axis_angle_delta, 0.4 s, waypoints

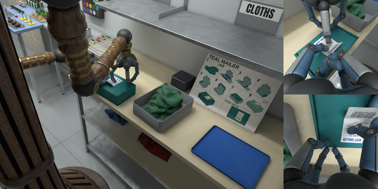R 592 12 955, 5 -5 -100, 70 71 0, 20, tips 0 -20 179, 81 -1 175, 0 20 179, -20 0 178. L 486 109 963, 58 -58 -57, -27 -80 54, 0, tips 0 -21 148, 21 -1 178, 0 22 108, -11 0 178. Base. Camera -245 -776 1733, 62 50 -61, 65 -76 4

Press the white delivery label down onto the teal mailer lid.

right position: 0.1 -0.3 -0.9; rotation: -0.72 -0.67 -0.15 3.3; gripper: 2.0; thumb: 0.0 0.0 0.0; index: -0.3 0.5 0.2; middle: 0.0 0.0 0.0; ring: 0.0 0.0 0.0
left position: -0.6 0.5 0.1; thumb: 0.0 -0.6 -0.7; index: 0.0 0.0 -0.1; middle: 0.0 0.2 0.0; ring: 0.1 0.0 -0.2
base: 0.0 0.0 0.0
